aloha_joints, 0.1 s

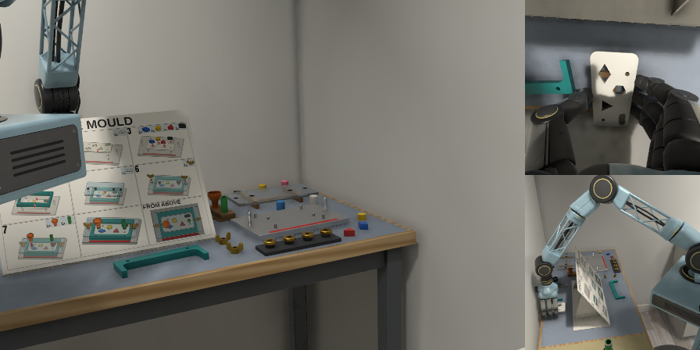R joints -14 59 23 91 -35 37 -81, 684 367 831, 0 -1 -100, -73 69 0, 64, tips 0 -45 176, 30 43 178, 0 43 178, -30 43 178. Torso joints 592. Camera -428 -617 1198, 90 39 -21, 39 -92 -5
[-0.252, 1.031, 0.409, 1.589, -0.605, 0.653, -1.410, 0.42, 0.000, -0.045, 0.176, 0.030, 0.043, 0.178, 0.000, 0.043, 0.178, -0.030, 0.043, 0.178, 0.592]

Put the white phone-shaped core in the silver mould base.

[-0.245, 1.012, 0.418, 1.596, -0.599, 0.667, -1.416, 0.32, 0.000, -0.026, 0.172, 0.030, 0.033, 0.176, 0.000, 0.033, 0.176, -0.030, 0.033, 0.176, 0.592]
